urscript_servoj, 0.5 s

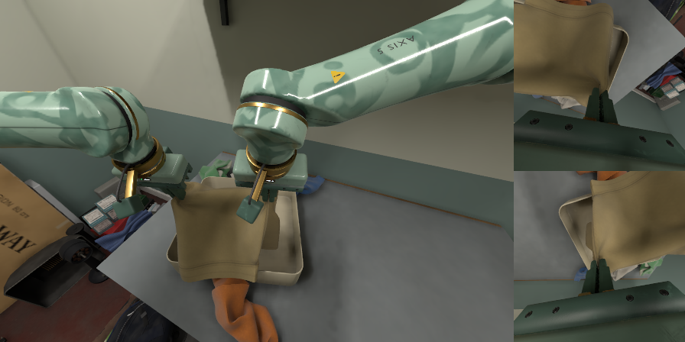R joints 134 15 -107 117 -103 87 -101, 398 -24 284, 30 -4 -95, 12 99 0, 3. L joints 125 50 -105 130 120 -93 102, 418 179 267, 29 -4 -96, 10 99 -1, 4. Torso joints 330. Base. Head 0 40. Camera 154 0 555, 77 0 -64, 0 -100 0
servoj([2.3384, 0.2557, -1.8650, 2.0434, -1.7986, 1.5237, -1.7671]) # right
rq_move(249) # right
servoj([2.1863, 0.8686, -1.8313, 2.2732, 2.0898, -1.6308, 1.7771]) # left
rq_move(247) # left
set_torso([0.330])
set_base([0.000, 0.000, 0.0000])
set_head([0.0010, 0.6983])

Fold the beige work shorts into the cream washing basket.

servoj([2.3395, 0.2558, -1.8646, 2.0441, -1.7986, 1.5243, -1.7673]) # right
rq_move(252) # right
servoj([2.1877, 0.8682, -1.8318, 2.2737, 2.0905, -1.6318, 1.7796]) # left
rq_move(254) # left
